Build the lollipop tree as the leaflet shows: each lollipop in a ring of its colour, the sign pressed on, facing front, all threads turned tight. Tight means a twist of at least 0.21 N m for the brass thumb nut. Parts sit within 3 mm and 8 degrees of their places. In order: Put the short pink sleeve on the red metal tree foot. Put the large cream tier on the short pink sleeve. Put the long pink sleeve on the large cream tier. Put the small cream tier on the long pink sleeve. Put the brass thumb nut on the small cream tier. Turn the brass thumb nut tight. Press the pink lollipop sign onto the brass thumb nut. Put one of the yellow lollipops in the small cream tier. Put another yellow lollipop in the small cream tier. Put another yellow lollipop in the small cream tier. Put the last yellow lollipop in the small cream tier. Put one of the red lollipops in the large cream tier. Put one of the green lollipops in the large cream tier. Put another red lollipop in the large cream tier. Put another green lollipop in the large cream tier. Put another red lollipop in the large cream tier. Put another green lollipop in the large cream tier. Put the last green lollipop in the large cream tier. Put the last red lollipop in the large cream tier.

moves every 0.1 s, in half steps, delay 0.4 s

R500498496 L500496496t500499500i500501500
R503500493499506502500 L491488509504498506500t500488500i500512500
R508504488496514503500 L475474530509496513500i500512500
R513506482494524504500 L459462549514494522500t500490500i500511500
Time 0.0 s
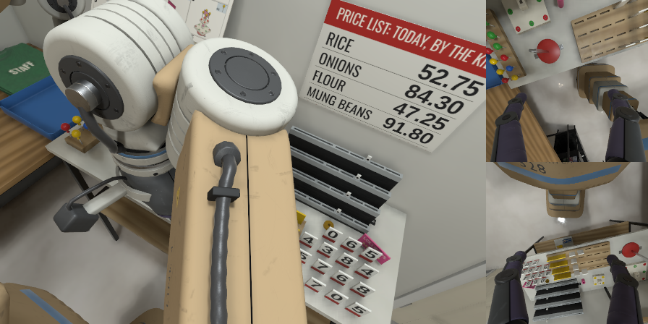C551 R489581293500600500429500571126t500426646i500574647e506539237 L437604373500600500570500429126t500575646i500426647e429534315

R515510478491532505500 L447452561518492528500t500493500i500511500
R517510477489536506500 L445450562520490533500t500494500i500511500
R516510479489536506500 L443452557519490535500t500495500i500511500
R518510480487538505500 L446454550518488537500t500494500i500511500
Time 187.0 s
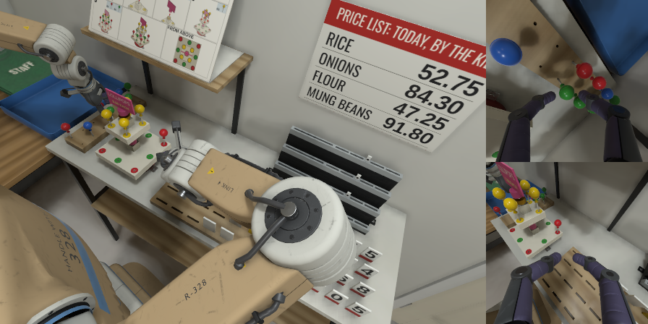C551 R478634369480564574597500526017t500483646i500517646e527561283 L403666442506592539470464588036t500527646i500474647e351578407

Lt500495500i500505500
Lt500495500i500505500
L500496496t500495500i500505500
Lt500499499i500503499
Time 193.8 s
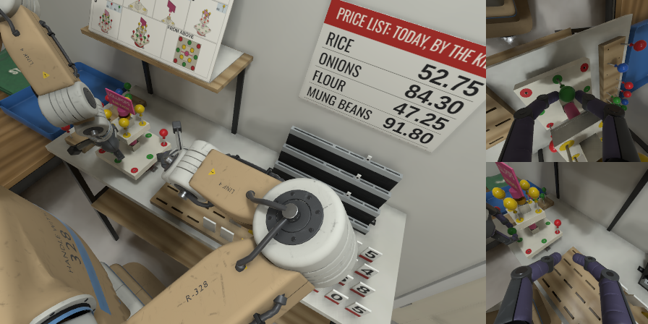C551 R478634369480564574597500526017t500483646i500517646e527561283 L426657387488591541432462563023t500520646i500481647e405554380

L428466537492478485500
L415480555494476484500e376494553
L415494569494474484500e373510549
L428502575493474486500
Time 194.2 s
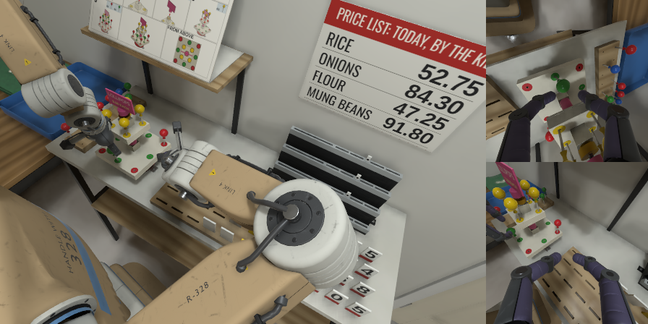C551 R479634369480564574597500526017t500483646i500517646e527561283 L423649387489592539428466560035t500526646i500474647e400549380

L450512585493472486500
L472518593495470487500
L484526601496472489500
L485530603496474489500
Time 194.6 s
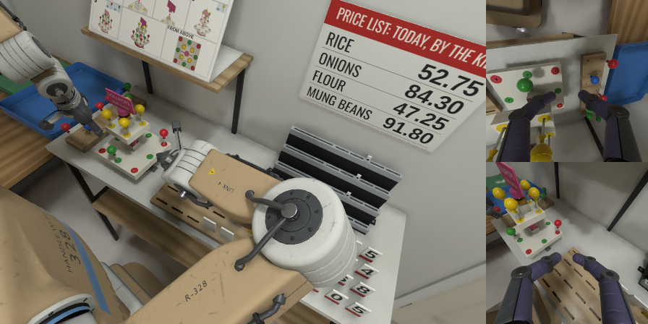C551 R478634369480564574597500526017t500483646i500517646e527561283 L407646399494595532415478548035t500526646i500474647e375547390

L479536603498476490500e469560530
L472536597498480490500e469566528
L468538593500484491500e473566525
L467538584499486493500e479564521
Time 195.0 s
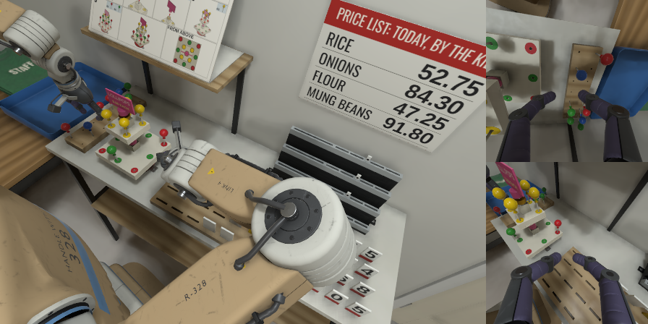C551 R478634369480564574597500526017t500483646i500517646e527561283 L402651419497596526406488531035t500526646i500474647e358557398

L475534563501490494500
L483526541502494496500
L494514522501496498500
L498508508
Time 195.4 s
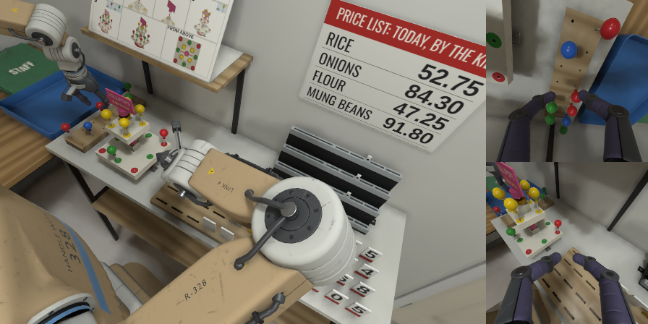C551 R478634369480564574597500526017t500483646i500517646e527561283 L396659439499597523402495518035t500526646i500474647e350569404

L502504501e500518504
L500500500503500499500
hold
hold
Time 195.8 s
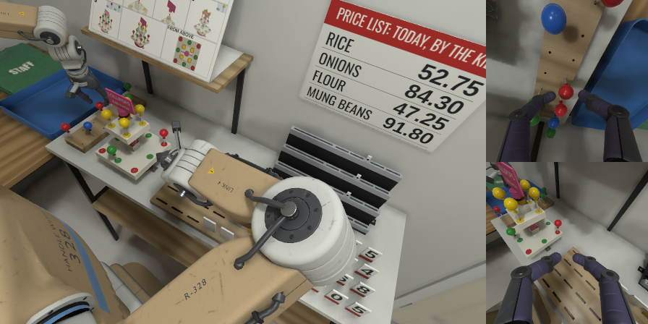C551 R478634369480564574597500526017t500483646i500517646e527561282 L392665447500598522401497513035t500526646i500474647e349576406

hold
hold
hold
L503496495
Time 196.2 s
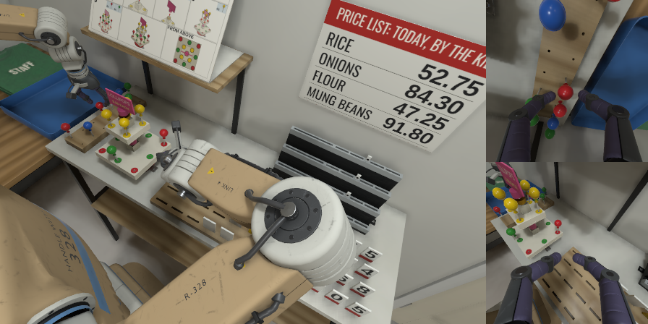C551 R478634369480564574597500526017t500483646i500517646e527561282 L392666447501597523401498513035t500526646i500474647e348579406

hold
hold
L502496496
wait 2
L500508500t500495500i500505500
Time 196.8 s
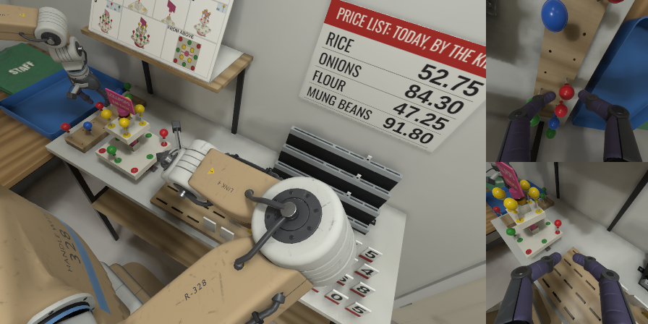C551 R478634369480564574597500526017t500483646i500517646e527561282 L393665447501597523401498513035t500526646i500474647e348579406

L501518503
L500514500t500495500i500505500
L501502498t500495500i500506500
Lt500495500i500505500
Lt500498499i500503499
L499498497t500496498i500508497
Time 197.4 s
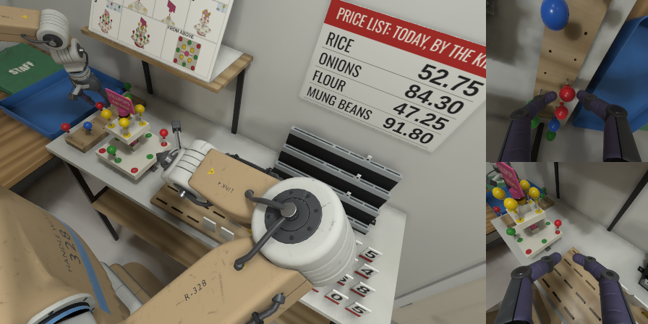C551 R478634369480564574597500526017t500483646i500517646e527561282 L393668448501597523401498513028t500522646i500477647e349580407

Lt500493497i500513495
Lt500491497i500513495
Lt500491497i500513496
L500488496
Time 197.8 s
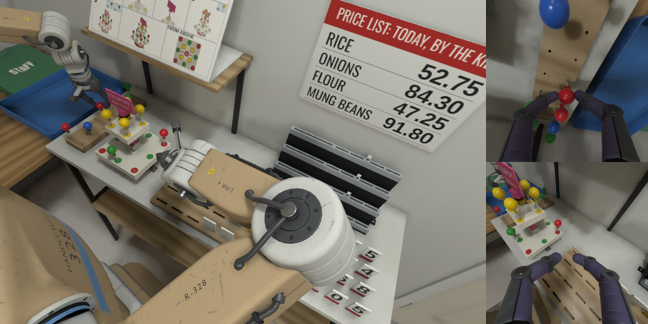C551 R478634369480564574597500526017t500483646i500517646e527561282 L393668448501597523401498513023t500520647i500479647e349580407

L502476496t500491497
L502466496
L502464496500502500500
L506468477499506497500
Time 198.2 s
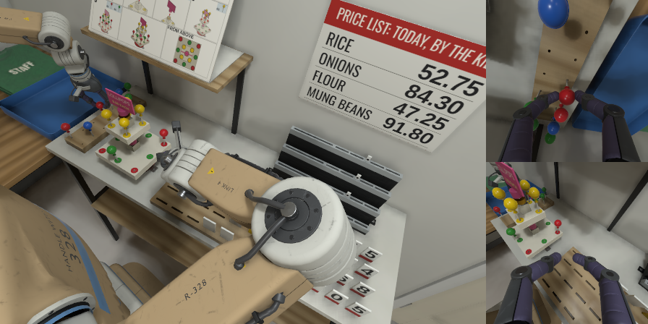C551 R478634369480564574597500526017t500483646i500517646e527561282 L393669448501597523401498513021t500519646i500481646e349580407

L513470449495510496500
L522474420494516493500
L529478403494520493500
L532478394494522493500e488486492
